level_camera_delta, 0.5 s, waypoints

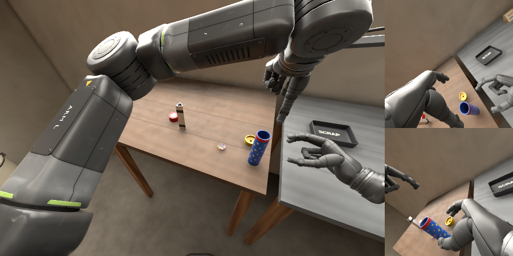R 265 372 267, -90 23 37, 38 0 92, 62, tips 15 9 124, 24 85 126, 7 85 125, -10 40 66, -21 39 60. L 202 237 307, 0 100 0, -38 0 -92, 96, tips 15 12 123, 23 -106 124, 6 -106 125, -10 -40 66, -22 -39 59. Base. Head 23 36. Camera 483, -5 71 71, 100 7 0

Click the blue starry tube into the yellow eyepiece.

R491506505501500502501t500499500i500500500m500500500r500500500l500500500 L500500499500500500500t500500500i499500500m500500500r500500500l500500500 B500500500
